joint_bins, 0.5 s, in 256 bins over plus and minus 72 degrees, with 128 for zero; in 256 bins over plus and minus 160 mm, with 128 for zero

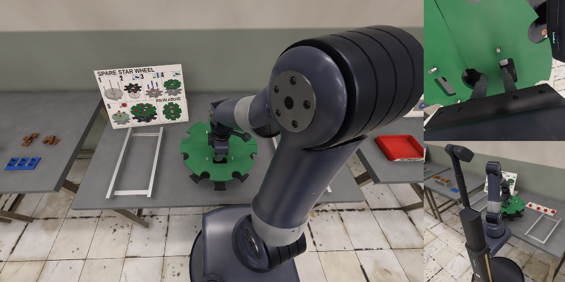R joints -18 18 113 1 48 109, 361 101 160, -1 1 -100, -100 3 1, 33. Torso joints 539. Base. Head -3 54. Camera 13 150 735, 58 -3 -81, -5 -100 0

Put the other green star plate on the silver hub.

128 129 129 128 126 128 1 128 128 128 128 128 128
